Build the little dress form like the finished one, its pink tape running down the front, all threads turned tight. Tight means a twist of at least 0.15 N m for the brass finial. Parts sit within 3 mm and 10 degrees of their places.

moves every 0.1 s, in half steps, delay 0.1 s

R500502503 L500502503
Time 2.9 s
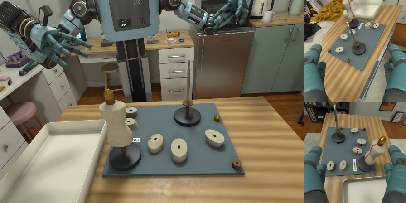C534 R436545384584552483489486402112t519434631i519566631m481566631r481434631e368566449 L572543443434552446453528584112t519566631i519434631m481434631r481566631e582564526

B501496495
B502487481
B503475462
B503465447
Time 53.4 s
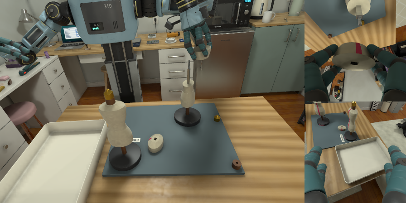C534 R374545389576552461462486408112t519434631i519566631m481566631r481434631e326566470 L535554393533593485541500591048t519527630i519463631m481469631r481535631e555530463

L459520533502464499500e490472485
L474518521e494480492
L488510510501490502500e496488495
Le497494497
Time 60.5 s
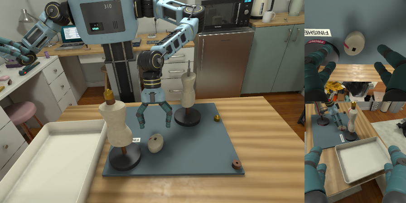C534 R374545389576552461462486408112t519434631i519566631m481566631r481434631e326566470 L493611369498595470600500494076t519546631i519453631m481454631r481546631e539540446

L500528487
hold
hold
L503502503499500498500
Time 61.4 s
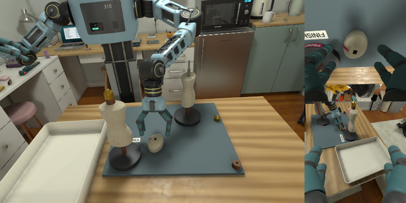C534 R374545389576552461462486408112t519434631i519566631m481566631r481434631e326566470 L492615366497595469599500489076t519546631i519453631m481454631r481546631e536543444

L501532492501500502500
L500538490
L501538492
L499534493t500498500i500501500m500501500r500499500
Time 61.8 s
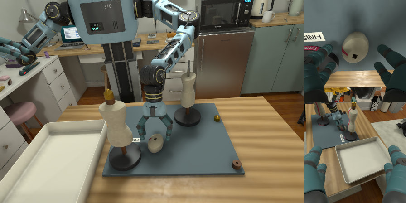C534 R374545389576552461462486408112t519434631i519566631m481566631r481434631e326566470 L492621364496595470599500489076t519546631i519453631m481454631r481546631e534545443

L501530494t500487500i500512500m500512500r500488500
L500526497
L500518497t500488500i500511500m500512500r500489500
Lt500488500i500512500m500512500r500488500
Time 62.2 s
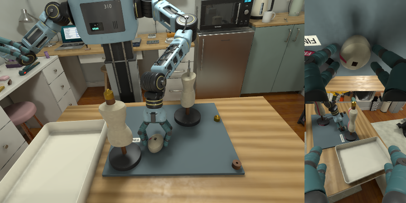C534 R374545389576552461462486408112t519434631i519566631m481566631r481434631e326566470 L492626363496595470599500489056t519535631i519462631m481463631r481537631e531548442

Lt500488500i500512500m500512500r500488500
L501504502t500502500i500512500m500499500r500488500
Li500499500r500488500
L501504502t500493498i500508498m500509498r500494498
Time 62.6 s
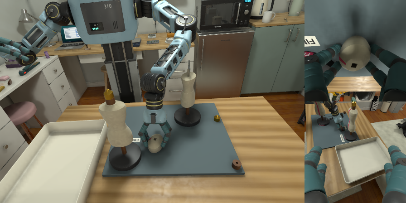C534 R374545389576552461462486408112t519434631i519566631m481566631r481434631e326566470 L492626363496595470599500489048t519533632i519468632m481466632r481527632e531548442

Lt500487497i500517495m500518496r500486495
Lt500484496i500523493m500524494r500481492
Lt500485497r500480493
Li500522494m500522495
L502488506e507482499
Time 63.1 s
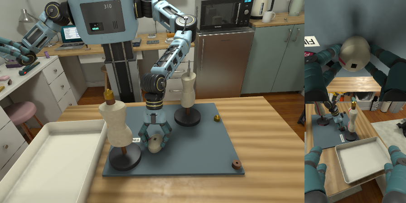C534 R374545389576552461462486408112t519434631i519566631m481566631r481434631e326566470 L492626363496595470599500489045t519530630i519469631m481467631r481526631e531549442

L506466511
L512436518500502500500
L522414531
L528398541500502500500
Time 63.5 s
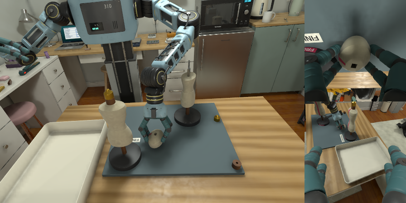C534 R374545389576552461462486408112t519434631i519566631m481566631r481434631e326566470 L493619365496595469599500488045t519530630i519469631m481467631r481526631e534545443

L533390548500502500500
L537386550500504500500
L538384547
L538382544503504500500e544452545
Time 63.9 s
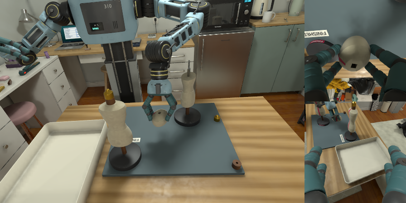C534 R374545389576552461462486408112t519434631i519566631m481566631r481434631e326566470 L499600372496595469599500486045t519530630i519469631m481467631r481526631e544537450

L535380541503504500500e536450538
L536380538
L537380537502504499500
L540380537501504502500
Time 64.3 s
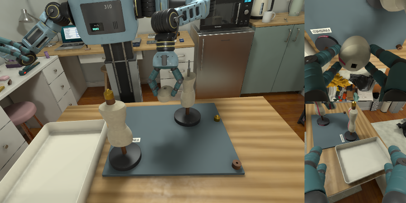C534 R374545389576552461462486408112t519434631i519566631m481566631r481434631e326566470 L505579379495595470599500485045t519530630i519469631m481467631r481526631e552530458

L545384540501506502500
L554394549
L565406555502506499500
L571434563502506499500
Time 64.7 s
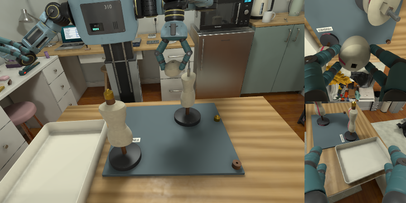C534 R374545389576552461462486408112t519434631i519566631m481566631r481434631e326566469 L513560386494595470598501482045t519530630i519469631m481467631r481526631e556525466

L571466566500506500500
L562498561
L549518548
L531524532502502499500
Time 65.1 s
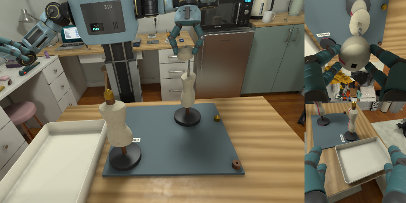C534 R374545389576552461462486408112t519434631i519566631m481566631r481434631e326567469 L525554397493595470598501479045t519530630i519469631m481467631r481526631e561525478

L515518516
Lt499486497r500481494
L500502503
hold
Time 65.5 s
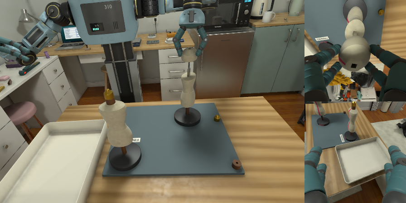C534 R374545389576552461462486408112t519434631i519566631m481566631r481434631e326566469 L528557399493595470598500478045t519530630i519469631m481467631r481526631e562526483

hold
L500502503498500501500
L500506503
L500510503498502501500
L500512503
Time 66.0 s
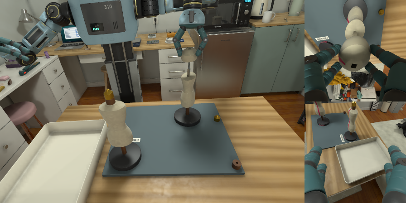C534 R374545389576552461462486408112t519434631i519566631m481566631r481434631e326566469 L528557399493595470598501478045t519530630i519469631m481467631r481526631e563526483

L500514503
L500514503
L500514503
L500514503
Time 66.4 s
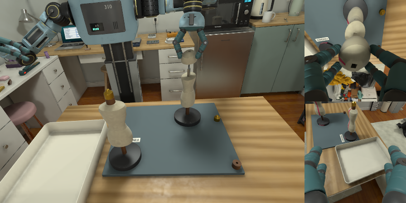C534 R374545389576552461462486408112t519434631i519566631m481566631r481434631e326566469 L528559399492595470597501477045t519530630i519469631m481467631r481526631e563526484

L500516503
L500516503
L500516503
L500514503
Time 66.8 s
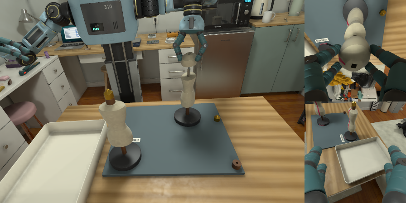C534 R374545389576552461462486408112t519434631i519566631m481566631r481434631e326566469 L528562399492595470597501477045t519530630i519469631m481467631r481526631e563527485

L500514503r500482495
L498514501
L498514501
L498514501
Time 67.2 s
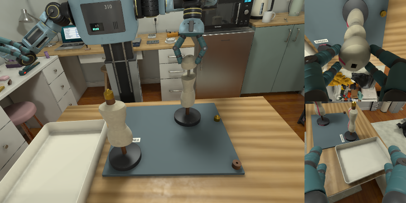C534 R374545389576552461462486408112t519434631i519566631m481566631r481434631e326566469 L528564399492595470597501477045t519530630i519469631m481467631r481526631e563527485

L500516503
L500516503
L500516503
L500514503
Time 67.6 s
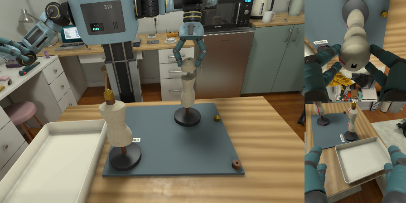C534 R374545389576552461462486408112t519434631i519566631m481566631r481434631e326566469 L528567399492595470597501477045t519530630i519469631m481467631r481526631e563527485

L500512503
hold
hold
hold
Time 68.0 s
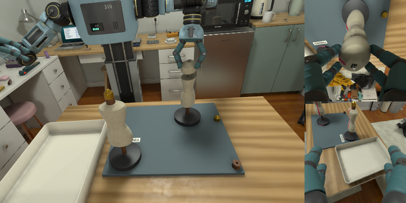C534 R374545389576552461462486408112t519434631i519566631m481566631r481434631e326566469 L528568399492595470597501477045t519530630i519469631m481467631r481526631e563528486

L500516503
L500530503
L500536503
L500530503t500489498i500516497m500517497r500486497
L500520503t500496499i500506499m500506499r500495499
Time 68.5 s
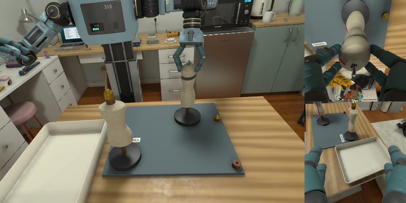C534 R374545389576552461462486408112t519434631i519566631m481566631r481434631e326566469 L528572399492595470597501477045t519530630i519469631m481467631r481526631e563528486

Lt500501500i500499500m500499500r500501500
L500506503t500503500i500497500m500497500r500503500
Lt500505500i500495500m500495500r500505500
Lt500516501i500485500m500484500r500521500
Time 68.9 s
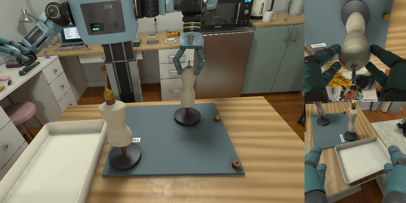C534 R374545389576552461462486408112t519434631i519566631m481566631r481434631e326566469 L528574399492595470597501477049t519532630i519467631m481465631r481528631e563528486

Lt500514500i500487500r500523499
Lt500509500m500493500r500515500
L498498501i500497500r500505500
L501484507r500499500
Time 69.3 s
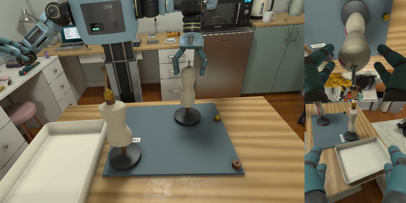C534 R374545389576552461462486408112t519434631i519566631m481566631r481434631e326566469 L528575400492595470597501477076t519547631i519455631m481452631r481547631e563529486

L503464516
L505440529
L508424542
L514414558
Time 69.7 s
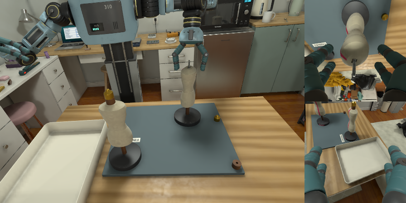C534 R374545389576552461462486408112t519434631i519566631m481566631r481434631e326566469 L528569401492595470597501477076t519547631i519454631m481453631r481546631e563528488

L515414570
L515420573
L514426568
L512438560
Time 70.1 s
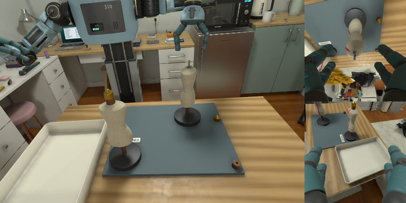C534 R374545389576552461462486408112t519434631i519566631m481566631r481434631e326566469 L531554412492595469597500477076t519547631i519454631m481453631r481546631e564527496

L512450550
L506468533
hold
L501496507
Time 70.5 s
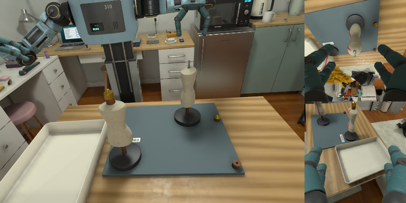C534 R374545389576552461462486408112t519434631i519566631m481566631r481434631e326566469 L533545421492595469597501477076t519547631i519454631m481453631r481546631e564527501

hold
hold
hold
B500506499
B501517497
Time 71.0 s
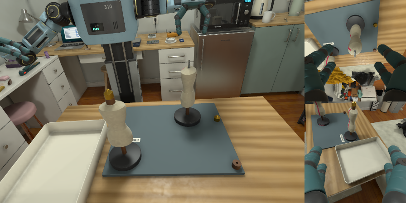C534 R374545389576552461462486408112t519434631i519566631m481566631r481434631e326566469 L533544421492595470597501477076t519547631i519454631m481453631r481546631e564527502

B503531494
B504543492
B505552491
B505556490
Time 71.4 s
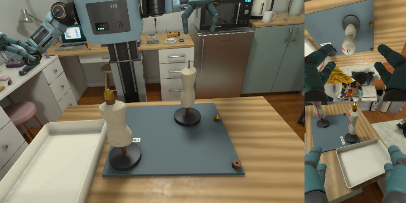C534 R382545389575552460461487409112t519434631i519566631m481566631r481434631e337566470 L542544419492595470597500476076t519547631i519454631m481453631r481546631e575527499

B505556490
B505552491
B504545492
B503534494
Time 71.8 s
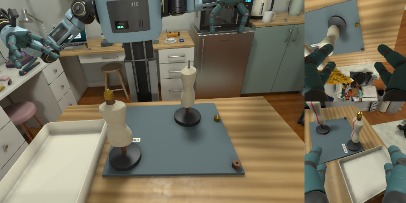C534 R404545389574553458458486410112t519434631i519566631m481566631r481434631e359566471 L565544414491595470596501473076t519547631i519454631m481453631r481546631e598527493

B502521496
hold
hold
hold
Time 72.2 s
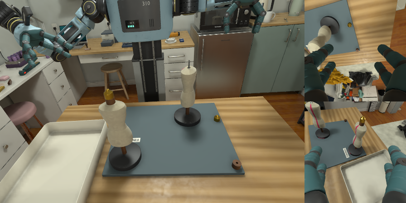C534 R413545388573553457457486411112t519434631i519566631m481566631r481434631e369567471 L574544411490595470596501472076t519547631i519454631m481453631r481546631e608527489

hold
hold
hold
hold
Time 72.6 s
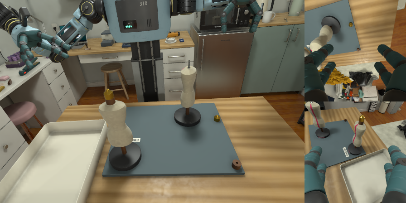C534 R411545388574552457457486411112t519434631i519566631m481566631r481434631e369566471 L572544412491595470596501472076t519547631i519454631m481453631r481546631e608527490

hold
hold
hold
hold
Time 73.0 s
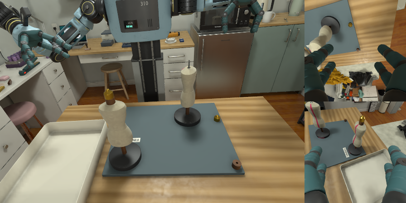C534 R412545388573552457457486411112t519434631i519566631m481566631r481434631e369566471 L573544412491595470596501472076t519547631i519454631m481453631r481546631e608527490

hold
L496518483498500501500t500491500i500507500m500508500r500492500
L491534461496500501500t500487500i500511500m500512500r500488500
L487556436493498501500t500488500i500511500m500512500r500488500
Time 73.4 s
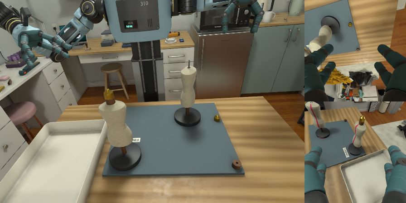C534 R412545388573552457457486411112t519434631i519566631m481566631r481434631e369566471 L573544411490595470596501472074t519545631i519455631m481454631r481545631e608527490

L483572421493498501500t500490500i500511500m500512500r500489500
L480584411491498502500t500495500i500505500m500505500r500495500
L479590407490498503500t500496500i500505500m500505500r500495500
L479592404488498502500i500504499m500504499r500496499
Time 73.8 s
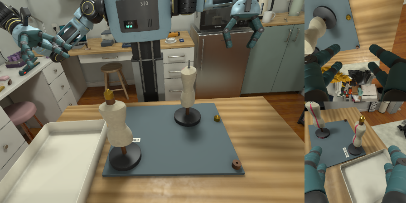C534 R412545388573552457457486411112t519434631i519566631m481566631r481434631e369566471 L570555398490594467596501473048t519531631i519467632m481468631r481532631e608527482

L479594404488498502500t500493499i500511498m500511498r500489498
L479594404488498502500t500497499i500505499m500504499r500496499
L479596404488498502500t500501500i500499500m500499500r500501500
L478594405488498502500i500496501m500496501r500504501
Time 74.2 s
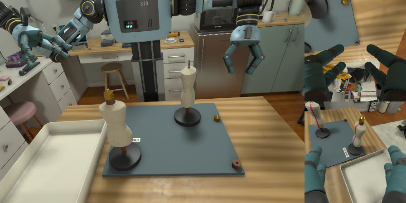C534 R412545388573552457457486411112t519434631i519566631m481566631r481434631e369566471 L566571381489592462596501474036t519526630i519474630m481475630r481525630e605529471

L478594405488498502500e467524424
L478594405488498502500e460526422
L479594404487498503500e455530425
L478594405487498503500e448536426
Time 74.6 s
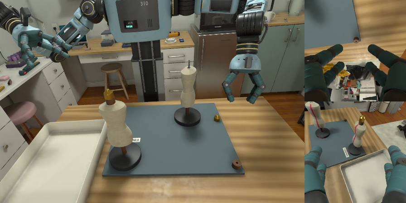C534 R412545388573552457457486411112t519434631i519566631m481566631r481434631e369566471 L563587363488589457597501475042t519529631i519471631m481471631r481529631e600534457

L478592405488496502500e439538424
L479590414490498500500
L483584424490498500500
L487574439
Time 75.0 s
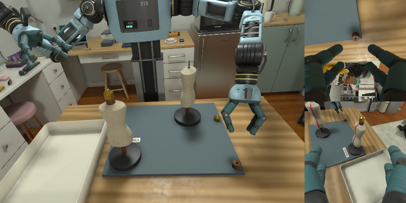C534 R412545388573552457457486411112t519434631i519566631m481566631r481434631e369567471 L559604347487587452597501476043t519529631i519471631m481471631r481529631e590540444

L491562456493498501500
L496542475
L497520490
hold
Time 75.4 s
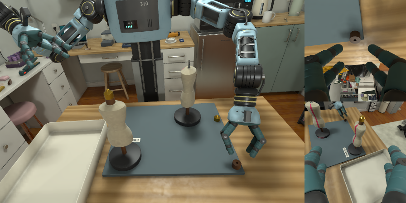C534 R412545388573552457457486411112t519434631i519566631m481566631r481434631e369567471 L557615337487585449597501476043t519529631i519471631m481471631r481529631e581547437

hold
hold
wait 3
L500500500
hold
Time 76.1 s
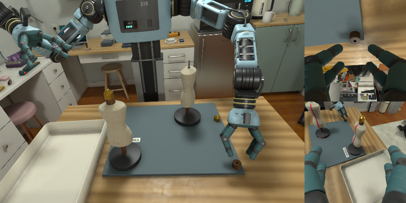C534 R412545388574552457457486411112t519434631i519566631m481566631r481434631e369567471 L557615337487585448597500476043t519529631i519471631m481471631r481529631e580547437

hold
hold
L500512497
L499524493
L498534488
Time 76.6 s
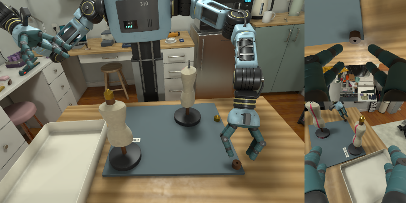C534 R412545388573552457457486411112t519434631i519566631m481566631r481434631e369567471 L557616337487585448597500476043t519529631i519471631m481471631r481529631e579547437

L496536485
L497534487
L497530487t500495500i500506500m500506500r500494500
L498526491t500488500i500512500m500512500r500488500
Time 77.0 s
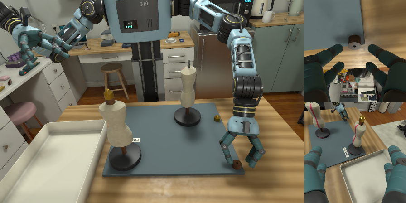C534 R412545388573552457457486411112t519434631i519566631m481566631r481434631e369567471 L556621334487585449597501476043t519529631i519471631m481471631r481529631e574551434

L498522494i500512500m500512500r500488500
Lt500494500i500506500m500505500r500495500
L502506499t500497499i500507498m500506498r500493498
Lt500494497i500512495m500510496r500489496
